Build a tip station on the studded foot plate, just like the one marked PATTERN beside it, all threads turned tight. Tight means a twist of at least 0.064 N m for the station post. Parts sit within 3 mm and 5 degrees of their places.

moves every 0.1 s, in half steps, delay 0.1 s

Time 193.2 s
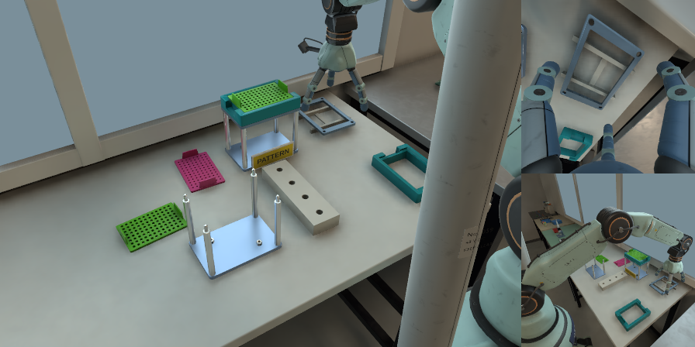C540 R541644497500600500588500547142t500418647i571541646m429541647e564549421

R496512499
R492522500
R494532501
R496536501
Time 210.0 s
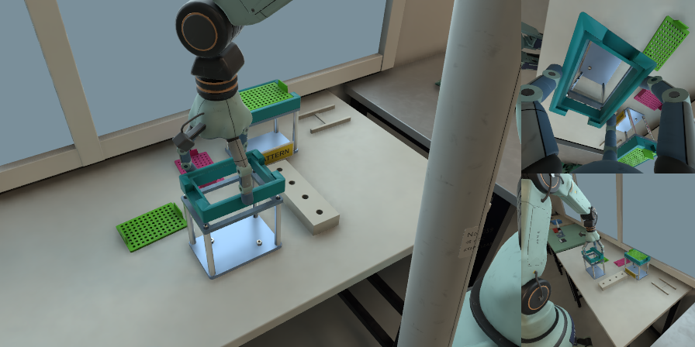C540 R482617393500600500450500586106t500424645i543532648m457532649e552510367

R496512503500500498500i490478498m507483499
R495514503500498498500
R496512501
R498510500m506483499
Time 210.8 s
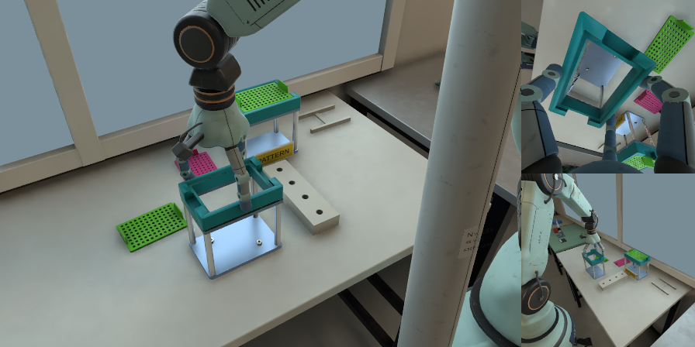C540 R481622393500600500449500586106t500423645i543532648m457531649e549512368

R500502500
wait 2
Rt500514503i494491500m503494500
Rt500501500i499500500m500500501
Rt500498499i502501500m498501500
Rt500496499i504501500m496501500
Rt500494500i516506500m487504500
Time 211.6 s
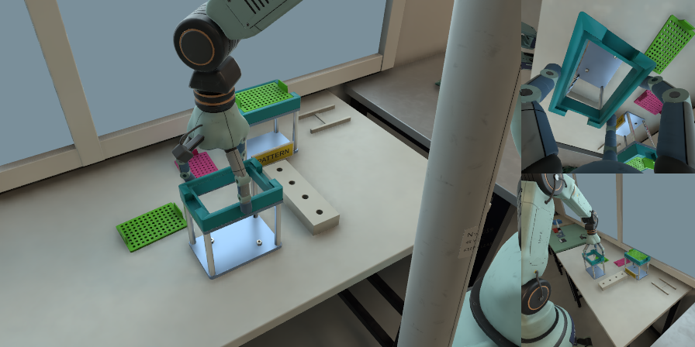C540 R481623393500600500449500586110t500421644i543533648m456533650e549512368

Rt500493501i529512498m474510498
Rt500498502i526509497m478508497
Ri513503498
Rt500503501i502498499m496500498
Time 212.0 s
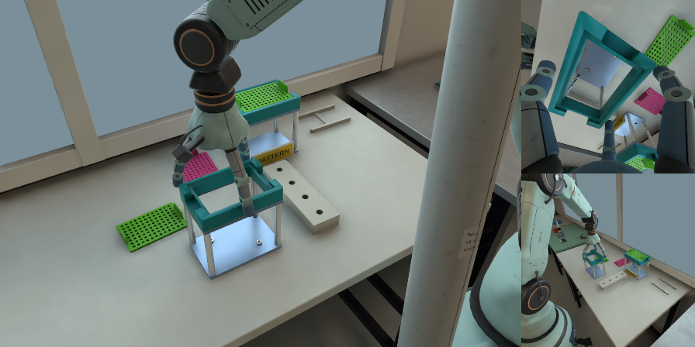C540 R481623393500600500449500586142t500414645i569543647m434541649e549512368

Rt500502501m498500499
Rt500502501
Rm499500500
hold
R500498500
R500492500
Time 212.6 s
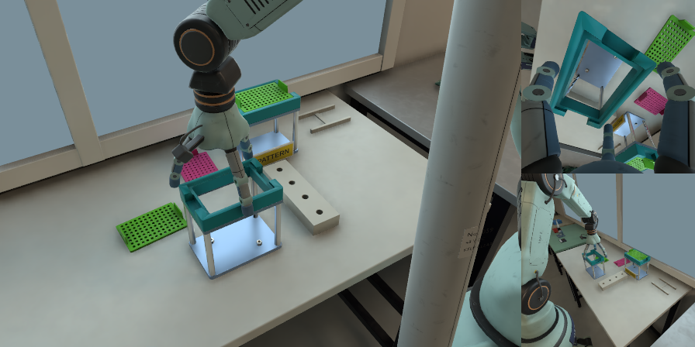C540 R481623393500600500449500586142t500418647i571541646m429541647e549512368

R500482500
R500474500
R500472500
R500478500
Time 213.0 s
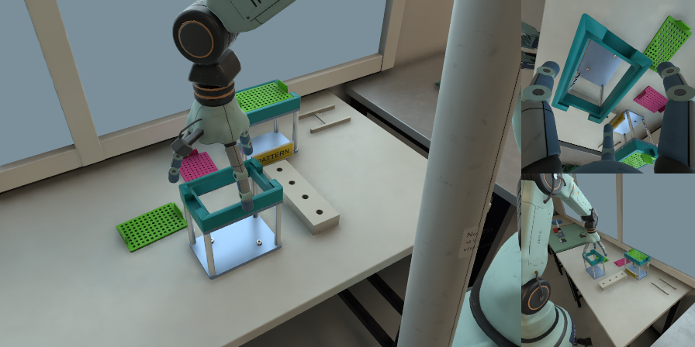C540 R481619393500600500449500586142t500418647i571541646m429541647e550511368

R500488500
hold
hold
hold
R485496507500490500500t500512500i489493500m510494500
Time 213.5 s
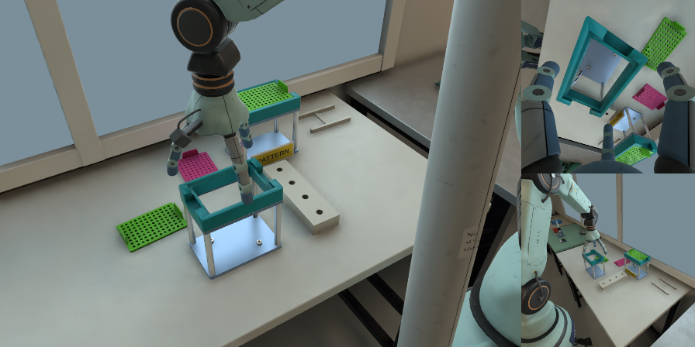C540 R481616393500600500449500586142t500418647i571541646m429541647e551510367

R465490518500476500500
R439484529500456500500t500511499i490494500m509495499
R418480540500440500500t500507499i490494499m508495499
R404490539500428500500t500506500i490494500m509495500
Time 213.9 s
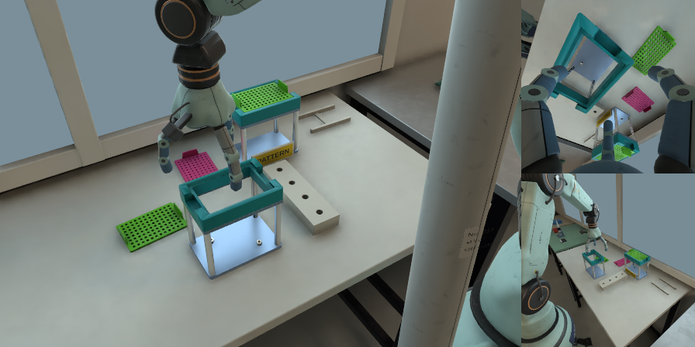C540 R474614397500600500434500575124t500430647i560535647m439535647e546513369

R400508529500418500500t500505500i489494500m510494500
R404538508500414502500t500506500i489494500m510494500
R414564488500418502500t500507500i489494500m510494500
R425580475500422502500t500508500i489494500m510494500
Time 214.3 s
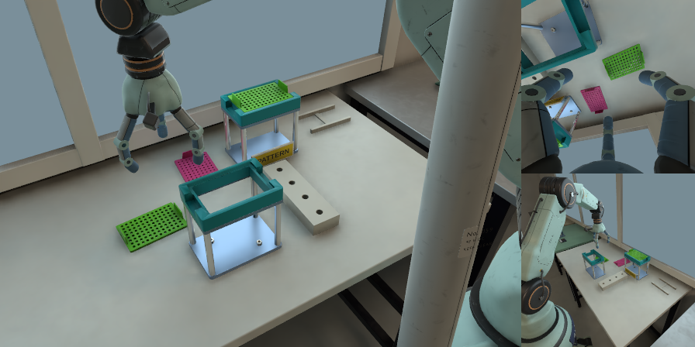C540 R453616403500600499403501525102t500437647i548528646m450529647e530526374

R432588469500426502500t500509500i489494500m510494500
R436586467500428502500t500509500i490494500m510494500
R442580469500434500500t500509500i490494500m510494500
R456560477500452500500t500509500i490494500m510494500
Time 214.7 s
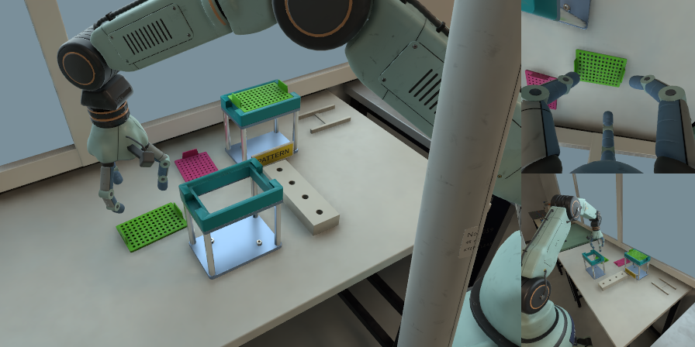C540 R437634397500600499405500468076t500447646i536521646m462522647e515542373

R472540485500468502500t500512500i490494500m511494500
R486518493500484502500t500512500i490494500m511494500
Rt500512500i496497500m511494500
R500500500t500512500i496497500m505497500
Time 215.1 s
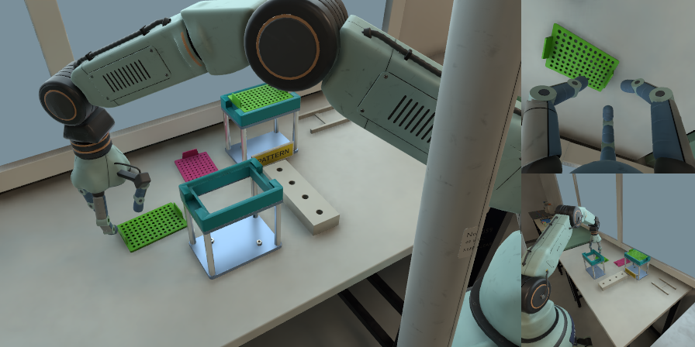C540 R430643393501600500417500444049t500461647i524514647m474515647e509552372

Rt500512500i497498500m504498500
Rt500501500m503498499
Rt500505498i490495496m510494496
Rt500504500i499500500m501499500
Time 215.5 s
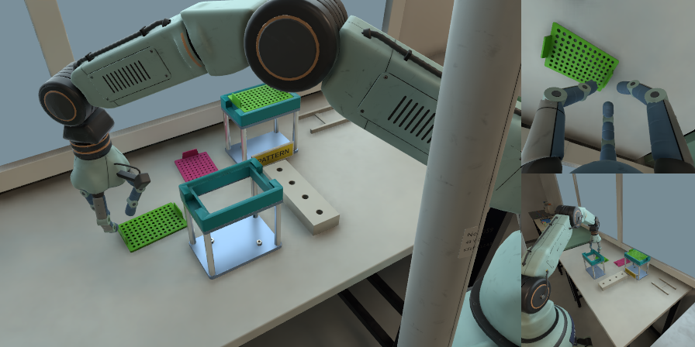C540 R430643393500600500417500444032t500473647i520511647m480512647e509551372

R502510498t500507499i494497498m505497498
R501522496t500512496i488493494m512493494
R501532496t500501500i503502501m497502501
R500536498t500498502
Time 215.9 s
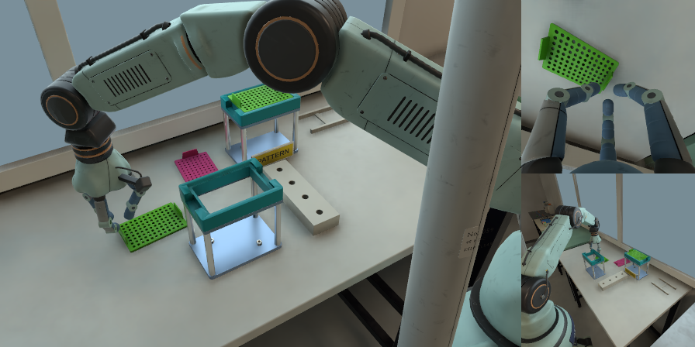C540 R431646392500600500417500444017t500480645i513508644m487507644e509552372

R500536500t500495503
R500530500
R500518500
hold
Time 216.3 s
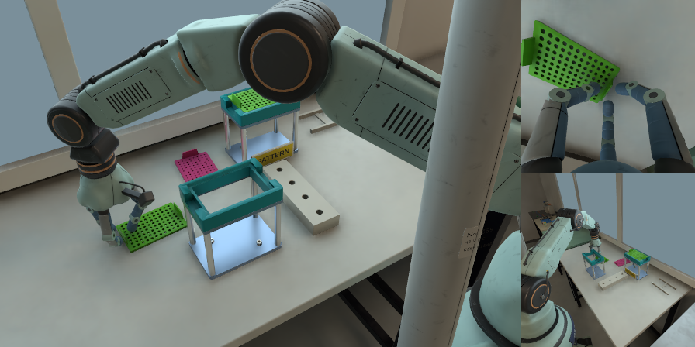C540 R431653392500600500417500444027t500478647i518511646m482510646e507555372

hold
hold
Rt500505500i497498500m504498500
hold
Rt500505500i496498500m504498500
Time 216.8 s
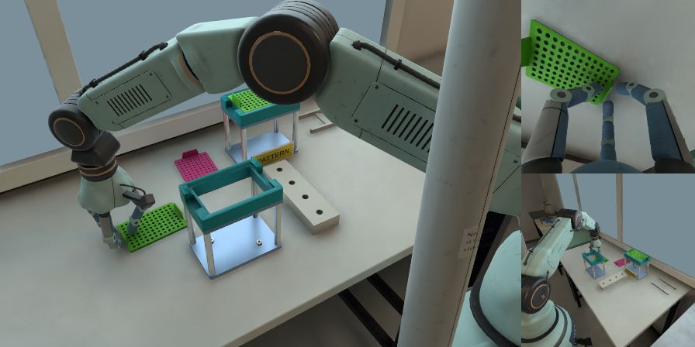C540 R431654392500600500417500444024t500480647i518511646m483510646e507556372

Rt500505500i496498500m504498500
Rt500505500i496498500m504498500
Rt500505500i496498500m504497500
Rt500505500i496497500m504497500
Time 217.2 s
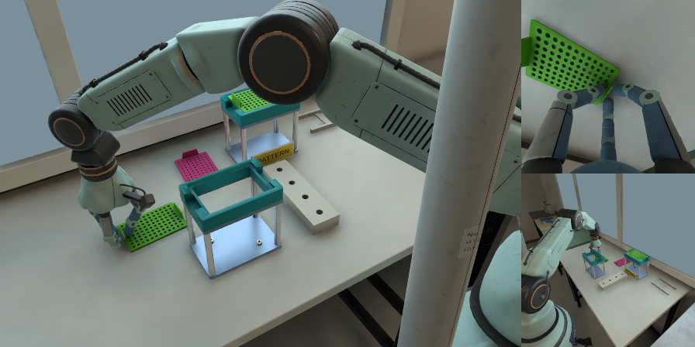C540 R431654392500600500417500444013t500487647i513508646m487508647e507556372

Rt500505500i496497500m504497500
Rt500505500i496497500m504498500
Rt500500499i496497500m501500500
Ri495497500
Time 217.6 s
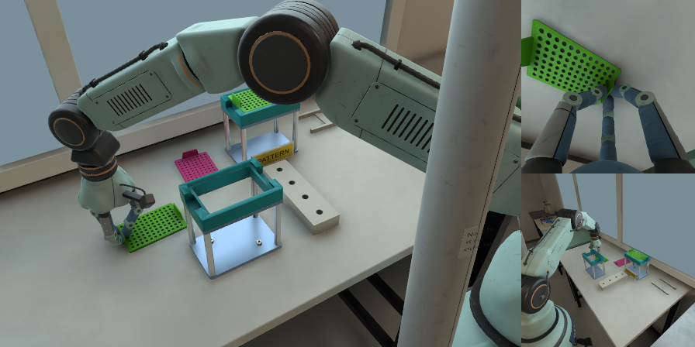C540 R431654392500600500417500444006t500490648i510506647m491506647e507556372

Ri495496499
Rt500508496i493495495m508494495
Rt500517492i485491489m518489489
Rt500523487i478487481m525485481
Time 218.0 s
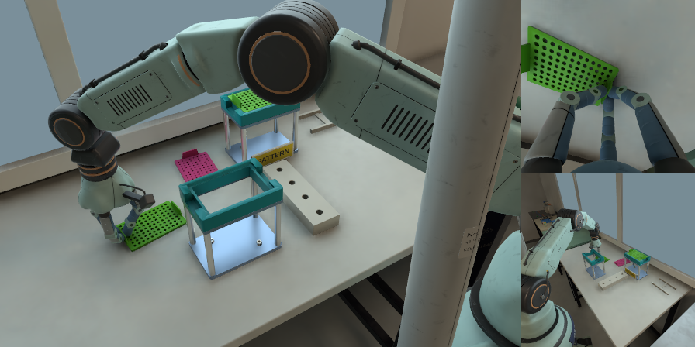C540 R431654392500600500417500444001t500490646i506504646m493505646e507556372

Rt500522487i478486481m523485482
R500494500i478485481m523485481
R500474500
R502450500
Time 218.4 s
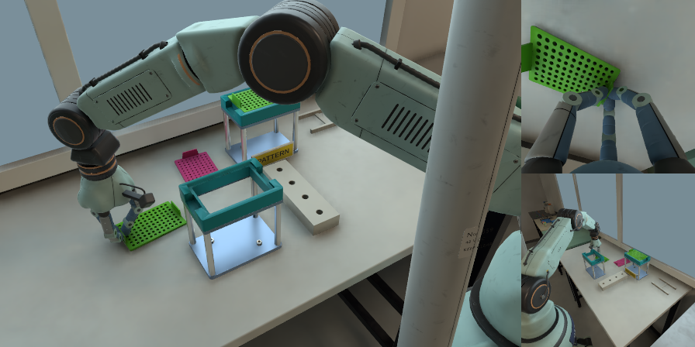C540 R431653392500600500417500444000t500492646i505504646m495505645e507556372

R504426501
R509410502
R520402506500502500500
R530410508
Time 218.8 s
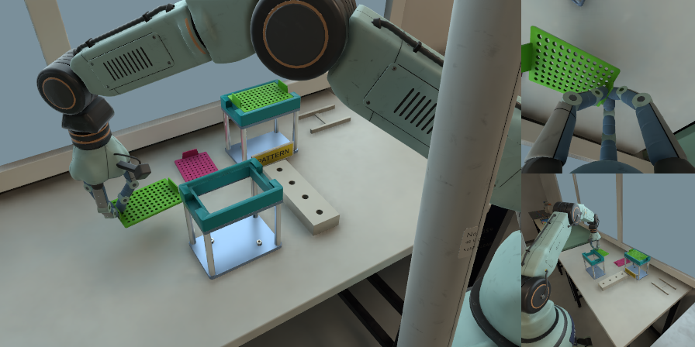C540 R432635393500600500417500444000t500492646i505504646m495505645e511548371

R539410508500502500500
R548418504500504500500
R562430493500504498500
R574448482500504498500i479484481
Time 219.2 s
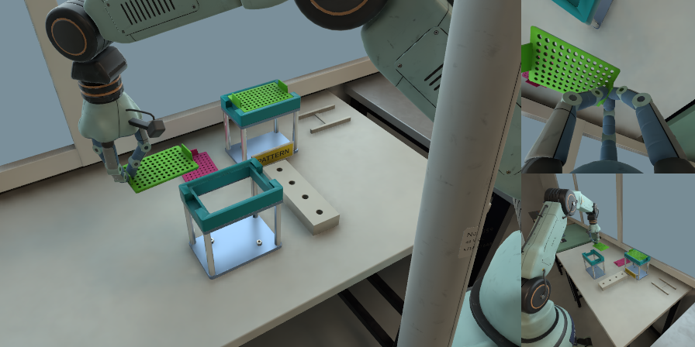C540 R441617394499600500416499446000t500492646i505504646m495505645e521534370

R584472470500504498500i478486481
R586494461500504498500i477486481
R585504458
R578508461500502500500
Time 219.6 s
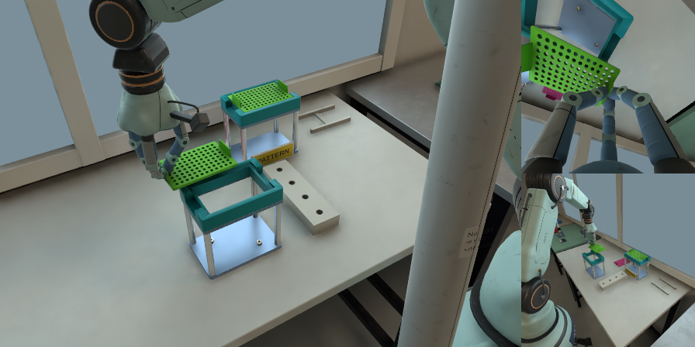C540 R460612387500600500414500449000t500492646i505504646m495505645e536519367

R561508471
R541506479500502498500
R516502490
hold
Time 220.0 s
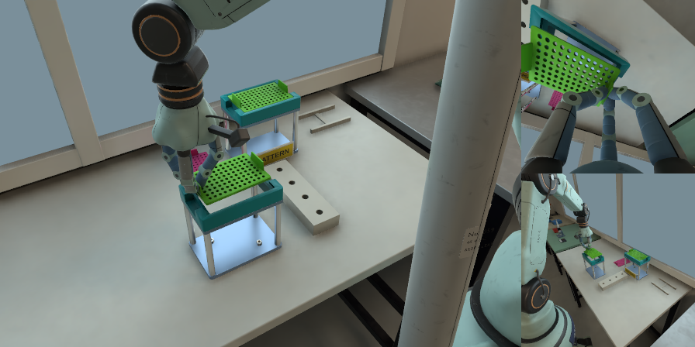C540 R472614381500600500413500450000t500492646i505504646m495505645e547511364

R500500500
hold
R500502500500502500500
R498510500498508500500
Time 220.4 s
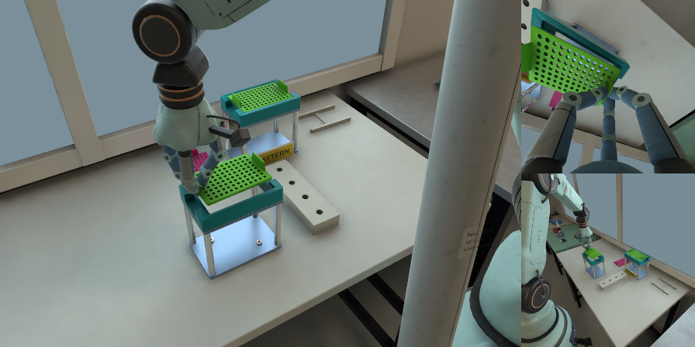C540 R472614381500600500413500450000t500492646i505504646m495505645e547511363

R498514500498510500500
R500512500
R502510500500502500500
R502508502
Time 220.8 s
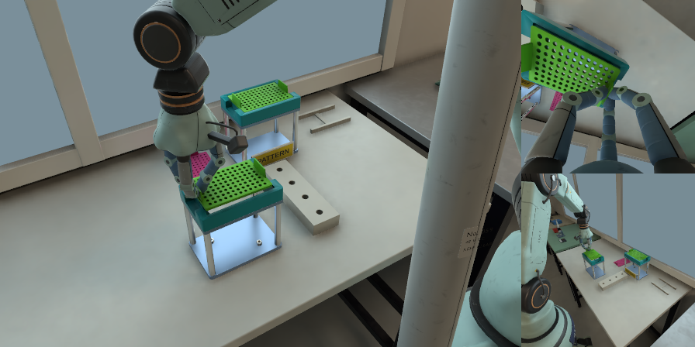C540 R472616381500600499411499455000t500492646i505504646m495505645e546512364

R500506502
R500506502
R500508500
R500508500
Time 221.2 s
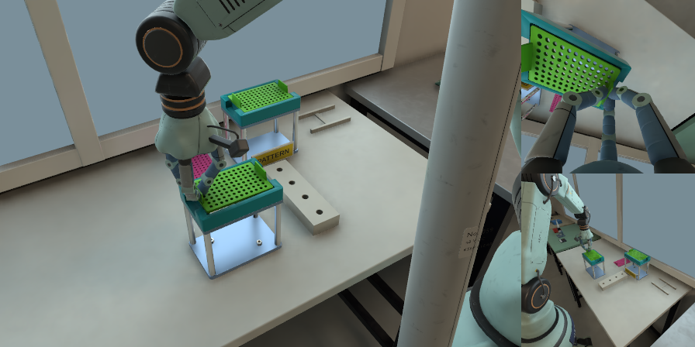C540 R472618381500600499411499455000t500492646i505504646m495505645e545512364

R500506500
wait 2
Rt500517490i480487484m520487485
Rt500507496i491494494m509494494
R500498500t500499500i501500500m499500500
Rt500497500i502501500m498501500
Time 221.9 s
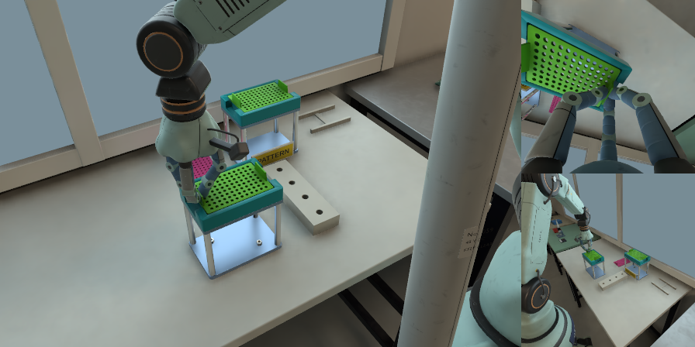C540 R472619381500600499411500455000t500492646i505504646m495505645e545512364

R500498500t500496500i504502500m496502500
Rt500486500i512507500m488506500
R500498500t500476500i520511501m480510501
R500494500t500481500m482509501
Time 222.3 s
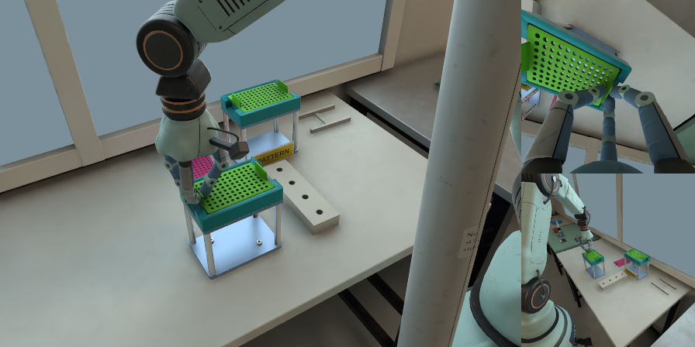C540 R472618381500600499411499455010t500485646i510507646m490508646e545512364

R500478500t500490500
R500460500i506502500
R500446500
R500436500m499500500
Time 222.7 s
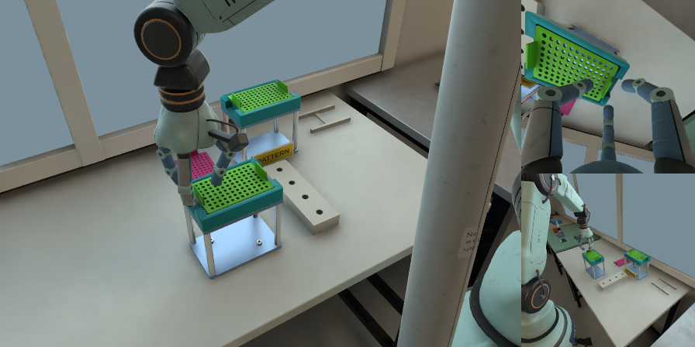C540 R472614381500600499411499455048t500467647i527516647m473516647e547511364

R500440500m499500500
R500450500502500500500
R500474500
hold
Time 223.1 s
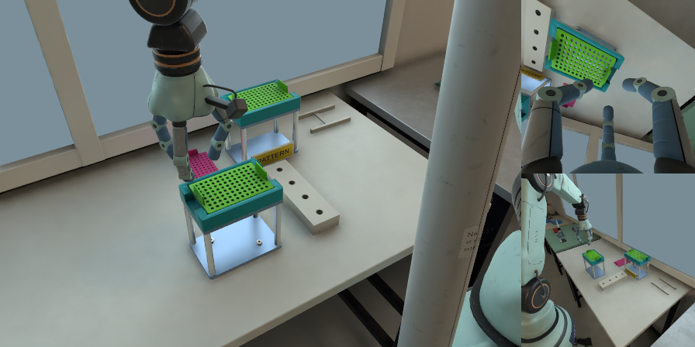C540 R472601381500600500411500455050t500467647i529516647m472517647e551509362

hold
hold
hold
hold
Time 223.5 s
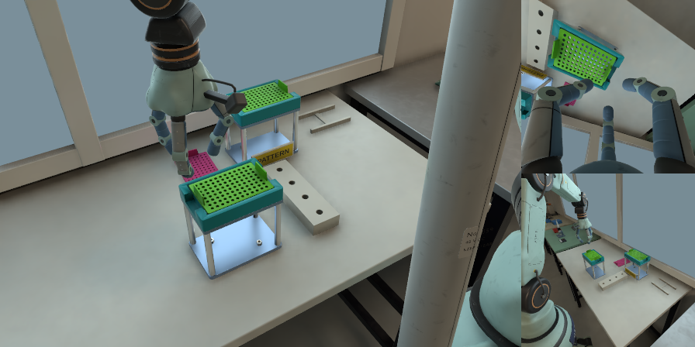C540 R472600381500600500411500455050t500467647i529516647m472517647e552508362

hold
hold
hold
hold
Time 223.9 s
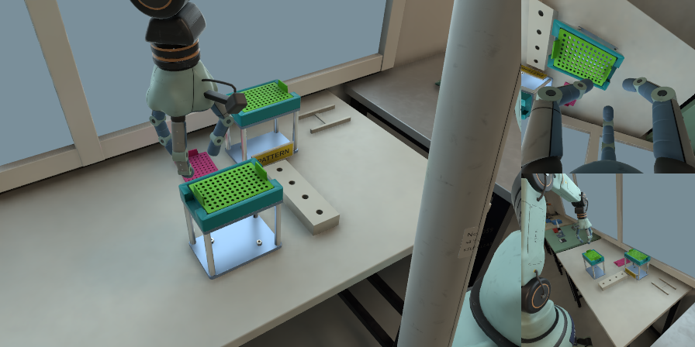C540 R472600381500600500411500455050t500467647i529516647m472517647e552508362

done
